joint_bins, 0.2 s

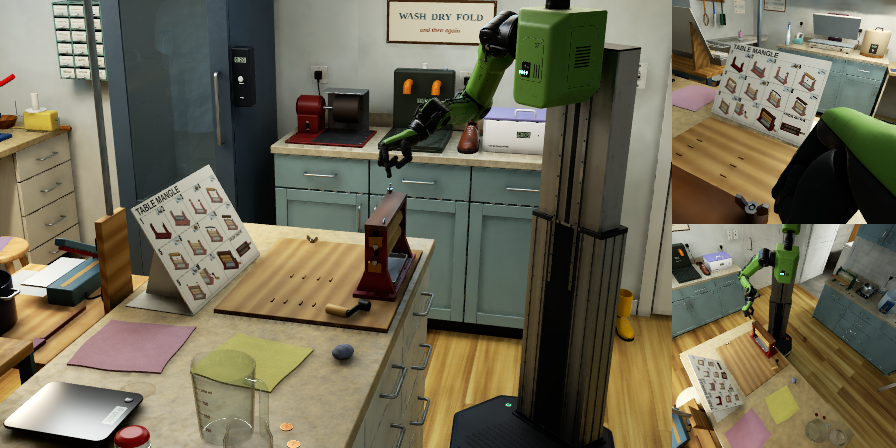R joints -31 40 139 -60 83, 381 -255 256, 38 32 -87, 77 -62 11, 0, tips 22 45 81, 17 50 125, 6 44 75, -10 40 66. Torso joints 941. Base. Camera 1689 1493 889, -51 -79 -34, -84 54 -1

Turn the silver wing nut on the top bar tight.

143 117 126 111 100 0 128 128 128 128 128 128 128 128 127 128 128 128 128 128 128 128
